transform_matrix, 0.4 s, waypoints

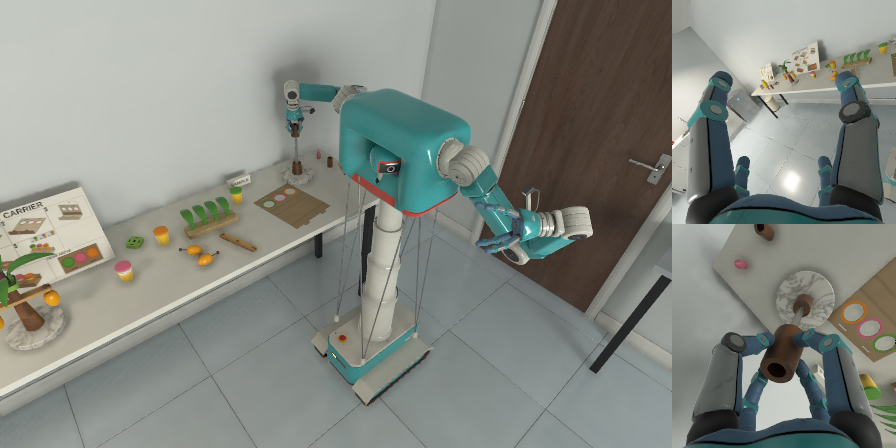R -20 -684 274, -16 -18 -97, 98 6 -17, 33, tips 0 -23 123, 22 0 123, 0 24 123, -24 0 123. L 188 468 522, 72 -69 -13, -66 -73 21, 126, tips 0 73 123, 73 0 123, 0 -73 123, -73 0 123. Base. Camera 978 828 1163, -50 -59 -64, -78 63 2
right matrix: -0.094 0.983 -0.159 -0.020 0.982 0.065 -0.177 -0.684 -0.164 -0.172 -0.971 0.274; gripper: 0.033; thumb: 0.000 -0.023 0.123; index: 0.022 0.000 0.123; middle: 0.000 0.024 0.123; ring: -0.024 0.000 0.123
left matrix: 0.243 -0.655 0.715 0.188 0.063 -0.725 -0.686 0.468 0.968 0.211 -0.135 0.522; gripper: 0.126; thumb: 0.000 0.073 0.123; index: 0.073 0.000 0.123; middle: 0.000 -0.073 0.123; ring: -0.073 0.000 0.123
base: 0.000 0.000 0.000

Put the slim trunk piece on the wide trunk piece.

right matrix: -0.093 0.983 -0.158 -0.020 0.982 0.065 -0.177 -0.684 -0.164 -0.172 -0.971 0.237; gripper: 0.018; thumb: 0.000 -0.019 0.122; index: 0.017 -0.001 0.121; middle: -0.002 0.019 0.121; ring: -0.018 -0.001 0.121
